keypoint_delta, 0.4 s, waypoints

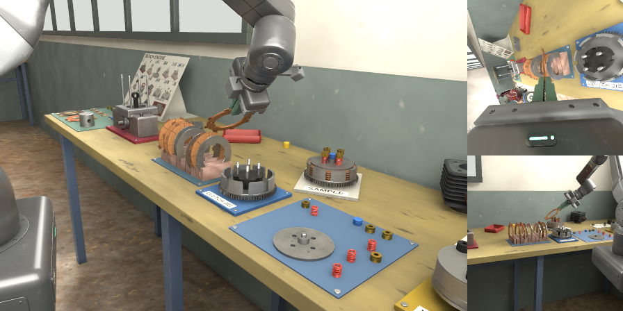R 7 160 837, -28 63 73, 28 78 -56, 2. Base. Camera 360, 0 31 95, 100 -2 0

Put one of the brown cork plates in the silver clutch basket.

R539587421503427535494426549 B500500500
